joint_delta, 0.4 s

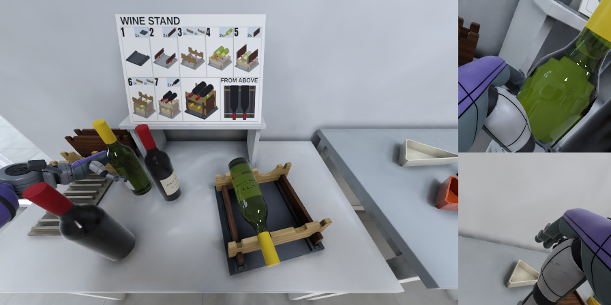R joints 118 102 -56 136 -119 90 -118, 387 -441 395, 32 -22 -92, 76 -52 39, 96, tips 15 -12 123, 21 106 124, 4 106 125, -13 107 122. L joints 42 69 -26 79 141 -46 -15, 515 343 118, 4 -86 -50, -100 -5 0, 74, tips 15 -3 125, 21 -91 126, 4 -93 125, -12 -92 122. Torso joints 427. Base. Head 0 43. Camera 171 0 514, 73 0 -68, 0 -100 0

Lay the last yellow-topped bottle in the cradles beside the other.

R500501500500500500500500 L499499499504498505502480t500485500i500509500m500506499r500506500
